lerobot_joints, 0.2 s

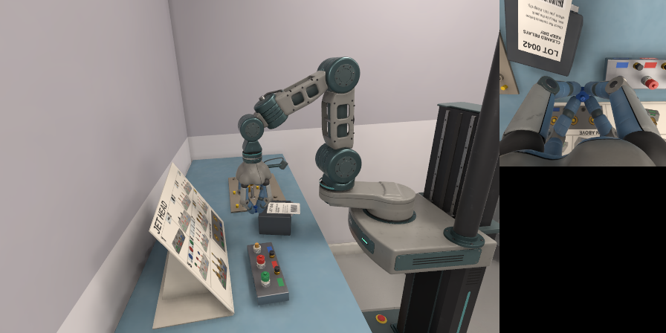R joints 18 -24 -5 128 0 57 -44, 490 -24 131, 0 0 -100, 64 77 0, 16, tips 0 -17 157, 17 0 157, 0 17 157, -18 0 157. Torso joints 594. Base. Camera 521 764 568, -2 -94 -35, -100 5 -6
{"j1.pos": 18.3, "j2.pos": -24.4, "j3.pos": -4.6, "j4.pos": 128.0, "j5.pos": 0.4, "j6.pos": 56.6, "j7.pos": -44.2, "grip.pos": 10, "thumb_x.pos": 0.0, "thumb_y.pos": -17.4, "thumb_z.pos": 157.0, "index_x.pos": 16.9, "index_y.pos": 0.0, "index_z.pos": 157.4, "middle_x.pos": 0.0, "middle_y.pos": 17.5, "middle_z.pos": 157.4, "ring_x.pos": -18.0, "ring_y.pos": 0.0, "ring_z.pos": 157.2, "t1.pos": 594.0, "forward.pos": 0.0, "left.pos": 0.0, "turn_left.pos": 0.0}

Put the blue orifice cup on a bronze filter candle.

{"j1.pos": 12.2, "j2.pos": -25.2, "j3.pos": -3.1, "j4.pos": 127.0, "j5.pos": -0.2, "j6.pos": 56.0, "j7.pos": -37.0, "grip.pos": 1, "thumb_x.pos": 0.0, "thumb_y.pos": -8.1, "thumb_z.pos": 152.5, "index_x.pos": 2.0, "index_y.pos": 0.0, "index_z.pos": 149.1, "middle_x.pos": 0.0, "middle_y.pos": 2.6, "middle_z.pos": 149.1, "ring_x.pos": -4.0, "ring_y.pos": 0.0, "ring_z.pos": 149.5, "t1.pos": 594.0, "forward.pos": 0.0, "left.pos": 0.0, "turn_left.pos": 0.0}
